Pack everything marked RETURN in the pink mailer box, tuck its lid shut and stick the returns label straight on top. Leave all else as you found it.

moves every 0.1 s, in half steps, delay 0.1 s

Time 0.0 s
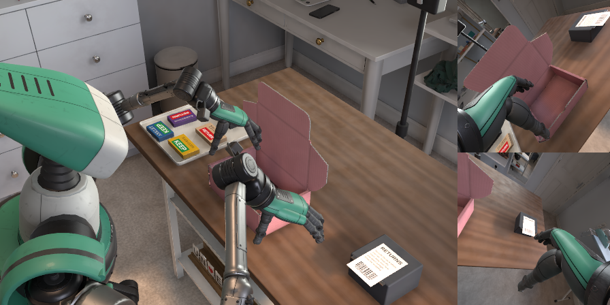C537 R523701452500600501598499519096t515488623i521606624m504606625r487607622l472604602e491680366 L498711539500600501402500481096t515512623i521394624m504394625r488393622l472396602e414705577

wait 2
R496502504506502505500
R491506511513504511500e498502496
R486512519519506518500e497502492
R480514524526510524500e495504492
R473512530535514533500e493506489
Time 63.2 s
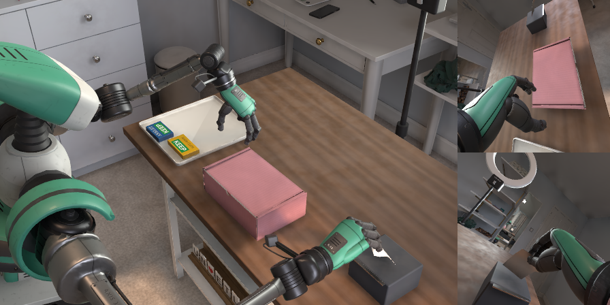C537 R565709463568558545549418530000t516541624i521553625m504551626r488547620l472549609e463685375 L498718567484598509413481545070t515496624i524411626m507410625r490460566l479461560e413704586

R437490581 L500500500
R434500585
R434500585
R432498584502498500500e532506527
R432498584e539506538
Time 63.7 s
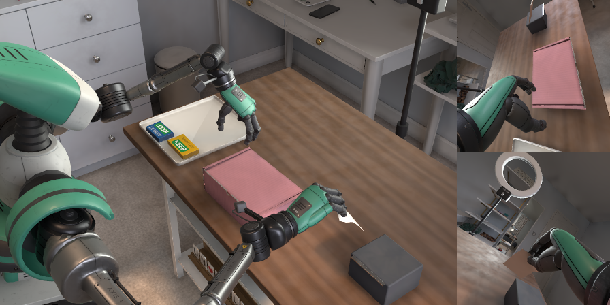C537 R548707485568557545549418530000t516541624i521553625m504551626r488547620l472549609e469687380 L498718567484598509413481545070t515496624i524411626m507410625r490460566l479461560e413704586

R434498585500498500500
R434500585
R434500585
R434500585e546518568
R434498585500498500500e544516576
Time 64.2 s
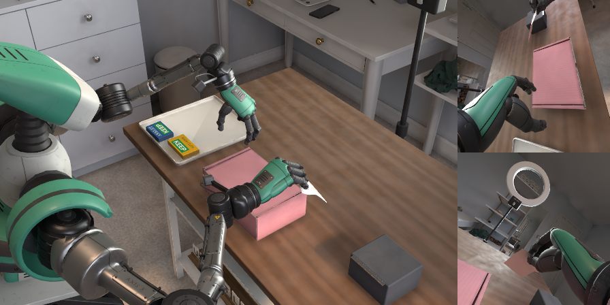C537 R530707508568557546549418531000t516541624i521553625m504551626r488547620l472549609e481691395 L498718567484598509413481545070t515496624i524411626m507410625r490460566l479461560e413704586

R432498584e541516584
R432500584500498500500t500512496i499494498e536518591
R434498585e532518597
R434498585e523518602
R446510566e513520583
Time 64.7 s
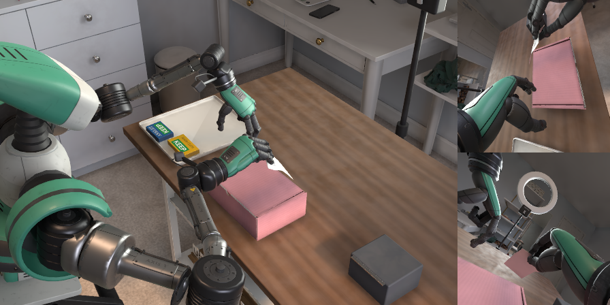C537 R512707531567558547548418531000t516542624i521553625m504551626r488547620l472549609e490696421 L498718567484598509413481545070t515496624i524411626m507410625r490460566l479461560e413704586

R469528533e502520542
R489534507500498500500
R498516498
R500504498
hold
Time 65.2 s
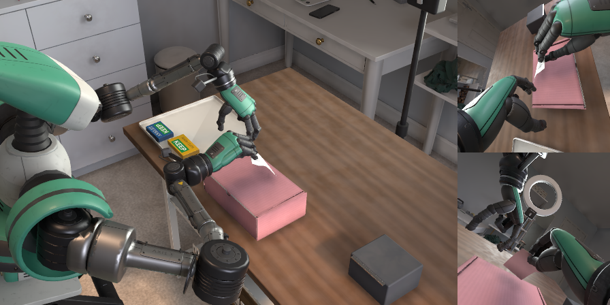C537 R506712538567558547548418532000t516542624i520553625m504551626r488547620l472549609e491699426 L498718567484598509413481545070t515496624i524411626m507410625r490460566l479461560e413704586

hold
R502506500491490493500
R502512500483482488500
R496522498483482490500
R491534493489486493500
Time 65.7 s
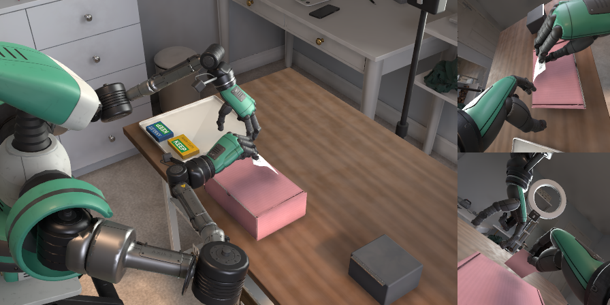C537 R507714538566558548541419542000t516542624i520553625m504551626r488547620l472549609e490698422 L498718567484598509413481545070t515496624i524411626m507410625r490460566l479461560e413704586

R481542488e495510486
R475546482498498500500e495516492 L503502494
R477546484e494520495 L517514465
R483546488e494522497 L532526435
R489538491e494518499 L537530421
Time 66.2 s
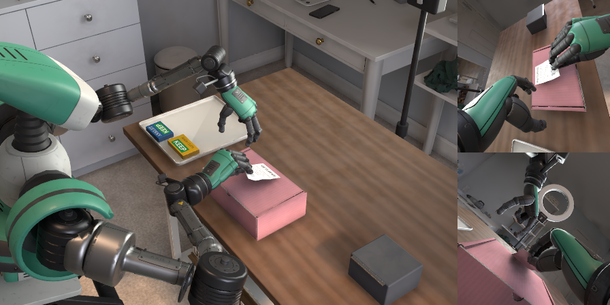C537 R502726535565559549537420547000t516542624i520553625m504551626r488547620l472549609e489702420 L501720562483598508413481545070t515496624i524411626m507410625r490460566l479461560e416705582

R492530495e496514502 L535534425
R496518498 L525540448
Rt500508497i500495498m500496498 L512544473500500500500
R502498502t500503499i500498499m500498499 L505536490
R502494504t500499500i500501500m500501500r500500499l500501500 L500526496
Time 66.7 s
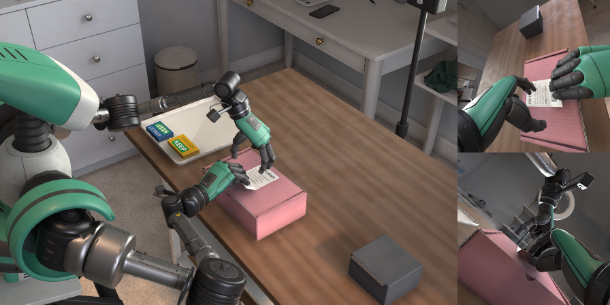C537 R500732534565559549537420547000t516541624i521553625m504551626r488547621l472549609e488704420 L507731548483598509413481545070t515496624i524411626m507410625r490460566l479461560e420709576

R502492504t500499500i500502500m500502500r500501500l500502500 L500512500
R502492502t500499500i500503500m500503500r500502500l500503500
R502494502t500499499i500503500m500503500r500503500l500503500 Lm500499501
R502494502t500495499i500506500m500507500r500508500l501506500 Li500499500
R502496502t500490499i500509500m500511499r500514501l500515500
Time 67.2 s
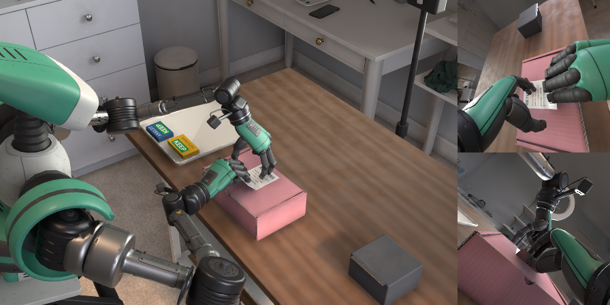C537 R501730534565559549537420547003t515537625i521557625m504554626r488550620l472553609e488703420 L508733548484598508413482545069t515496624i524412626m506412625r490460566l479461560e420709576

Rt500490500i500507501m500510500l500513500 Li500498500m500498501
Rt500491500m500506500r500508501
Rr500504500
Rt499497500
R498500498t498499500 Li500499499m499497501
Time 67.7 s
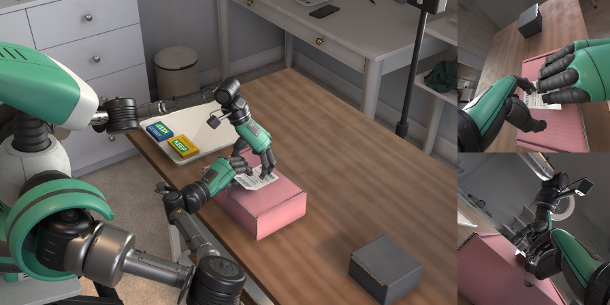C537 R501730535565559549537420547024t516525624i521565626m504565625r488564621l472566609e489703420 L508733548484598508413482545070t515496624i524411626m506412625r490460566l479461560e420709576

Rt498501500 L498506502
R498500498
R496498498t498502500
R496498496t498503500 Li500501501
R496498496 Lm500496501
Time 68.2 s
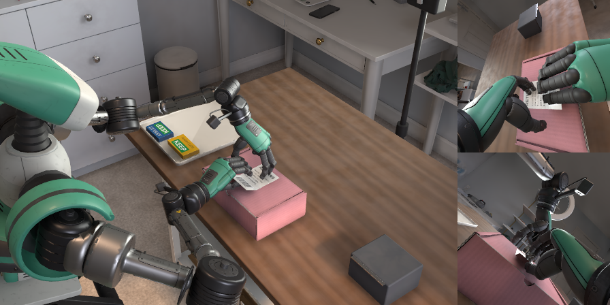C537 R501730534565559549537420547024t516526625i521565626m504565625r488565621l472567609e488704420 L508733548484598508413482545070t515496624i524410625m506412625r490460566l479461560e420709576

R494498495t498503499
R492498495
R490498495t498502499
R493500493t500500501 Lm500495501
R491500493t501500501
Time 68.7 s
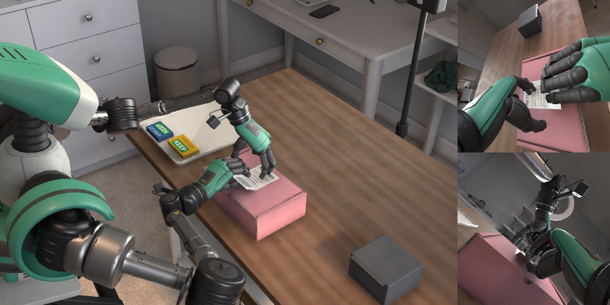C537 R499730533565559549537420547020t514530624i521565626m504565625r488565621l472567609e488704419 L508733548484598509413482545070t515496624i524411626m506411625r490460566l479461560e420709576

R487500491
R483500488
R479498486e499498494
R477496484e499496494 Lm500495501
R477494484e499498492
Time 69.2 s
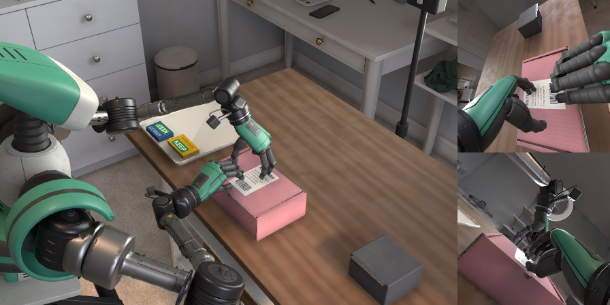C537 R494729530565559549537420547020t515529625i521565626m504565625r488565621l472567609e488704418 L508733548484598509413482545070t515496624i524411626m506411625r490460566l479461560e420709576

R487496489
hold
Lm500495501
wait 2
Lm499494501
R514496481 L496496500
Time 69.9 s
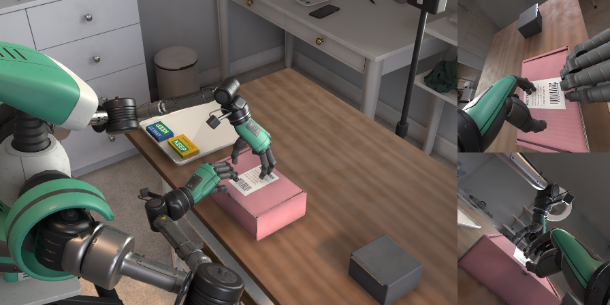C537 R492729528565559549537420547020t515529625i521565626m504565625r488565621l472567609e487704417 L508733548484598509413482545070t515496624i524411626m506411625r490460566l479461560e420709576

R537490447 L488478495
R557484423t500495500i500504500m500504500r500505500l500505500 L477476486m500496500
R565480417500502504500t500489500i500510500m500510500r500510500l500511500e465450399 L468490479m501503499
R573480424499506508500t500485500i500515500m500515500r500515500l501513500e463450415 L470512481m501505499
R580480437499508514500t500483500i500517500m500517500r500517500l500517500 L485524493e485512509
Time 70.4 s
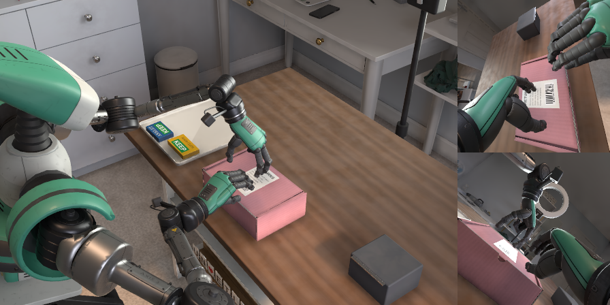C537 R504725512564560548539421547034t515522625i521571626m504571625r488572621l472574609e480694394 L502730544484598509413481545072t515496624i524411626m506407626r490460566l479461560e417711578

R589480444496510518500t500482500i500517500m500517500r500517500l500516499 L496522500
R591480446496512520500t500482500i500518500m500517500r500517500l500515496
R589480445498512520500t501482499i500514500m500518500r500516500l500514494 L492496495
R589480445498512518500t501484498i500514498m500516500r500513500l500512494 L481478488
R570484458497510514500i500509498r500508500l499508496 L471474481
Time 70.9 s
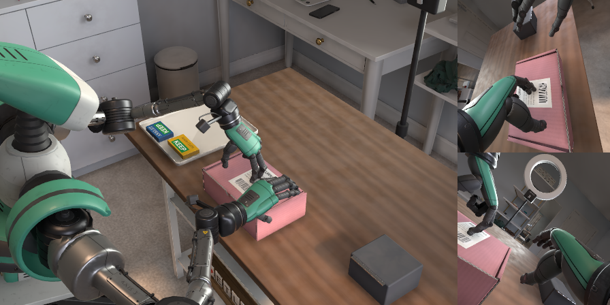C537 R528720496557571541556430544089t515495625i521598626m504599626r488599622l472599605e472686382 L500732543483598509413481545070t515496624i524411626m507410625r490460566l479461560e416711579

R532490481r500506500 L464490475
R506496497500502502500t500499500l500501500 L466512479
L483524490
L496522496
hold
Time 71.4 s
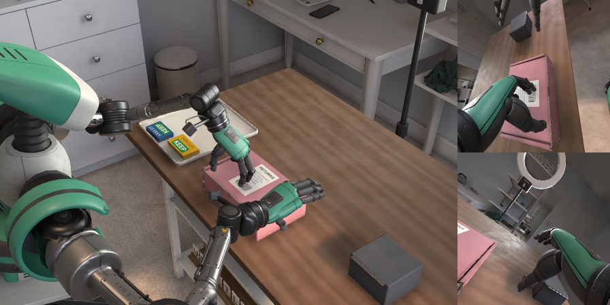C537 R535719492555574538561433542096t515487623i521606624m504606626r488607622l472604603e471686382 L493733538483598509413481545070t515496624i524411626m507410625r490460566l479461560e413714580

hold
hold
L498472504500500500500t500506500i500493499m500492500
L495440512500498500500t500511500i500485499m500485500
L485430537497492494500t500515499i500485499m500483500
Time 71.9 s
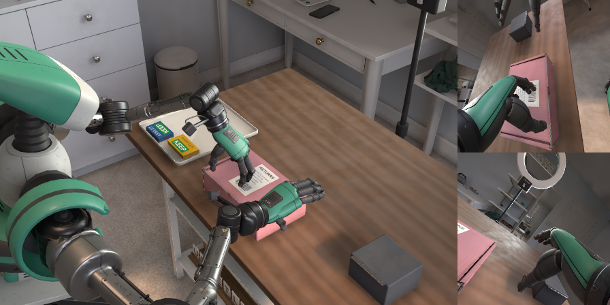C537 R535719492555574538561433542096t515488623i521606624m504606626r488607622l472603603e471686382 L493727539484598509412482544083t515502625i524404625m506404625r490460566l479461560e414712581

L471440562495486490500m500490500
L463450581495482486500i500497499
L460454587493482485500
L462458589493482485500
L465460583495482486500
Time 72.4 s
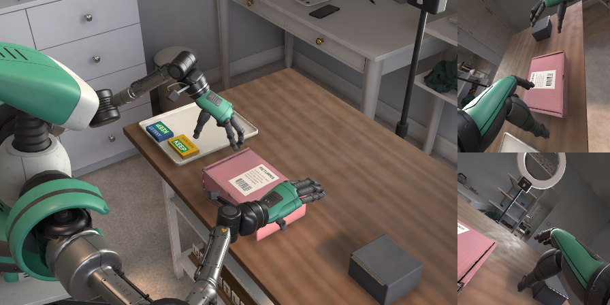C537 R535719492555574538561433542096t515488623i521606624m504606626r488607622l472603603e471686382 L484713560496600501405496531096t515512623i523398625m506394625r490460566l479461560e399711592

L478476550497490492500
L491492515
hold
hold
hold
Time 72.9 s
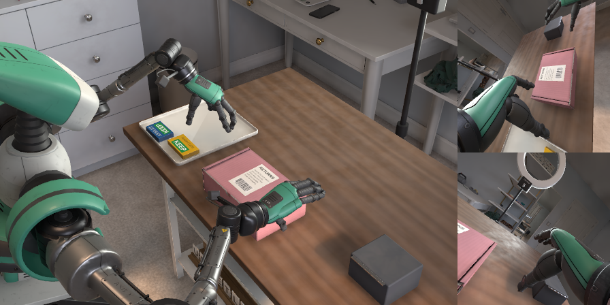C537 R535719492555574538561433542096t515488623i521606624m504606626r488607622l472603603e471686382 L481710566500600500404500527096t515512623i523398626m506394625r490460566l479461560e394711594

hold
hold
hold
hold
hold
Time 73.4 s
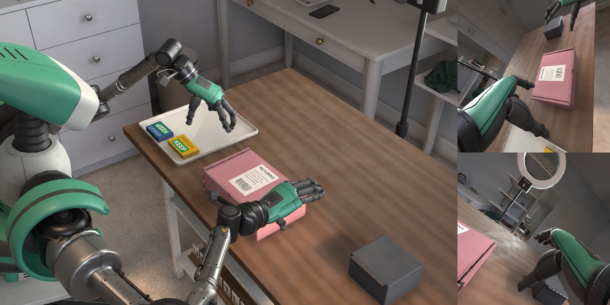C537 R535719492555574538561433542096t515488623i521606624m504606626r488607622l472603603e471686382 L481710566500600500404500527096t515512623i523398626m506394625r490460566l479461560e394711594

hold
hold
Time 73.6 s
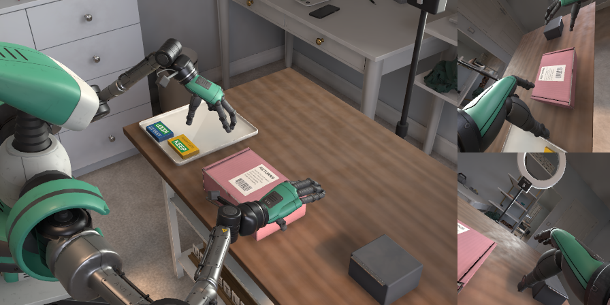C537 R535719492555574538561433542096t515488623i521606624m504606626r488607622l472603603e471686382 L481710566500600500404500527096t515512623i523398626m506394625r490460566l479461560e394711594

hold
hold
hold
hold
hold
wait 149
done
